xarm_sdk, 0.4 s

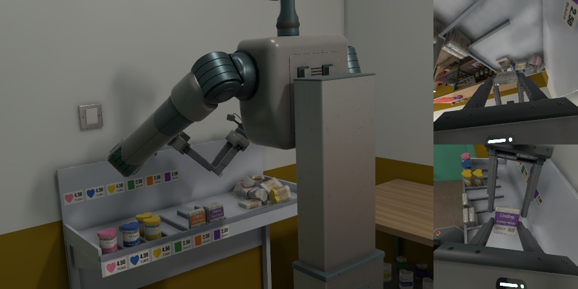R 583 -94 169, 26 62 -75, 94 -35 3, 65. L 594 -62 190, -24 -69 -68, 94 -35 3, 77. Base. Camera -991 999 630, 80 -56 -19, -58 -81 -5
right.set_servo_cartesian([583.0, -94.4, 168.6, 177.4, -41.7, 71.1])
right.set_gripper_position(434)
left.set_servo_cartesian([593.9, -61.6, 190.0, 177.7, 47.0, 67.7])
left.set_gripper_position(514)
base.move(0.0, 0.0, 0.0)

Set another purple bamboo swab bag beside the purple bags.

right.set_servo_cartesian([583.0, -94.2, 168.6, 177.4, -41.8, 71.2])
right.set_gripper_position(416)
left.set_servo_cartesian([593.1, -64.6, 187.8, 177.8, 46.9, 67.7])
left.set_gripper_position(398)
base.move(0.0, -0.1, 0.0)
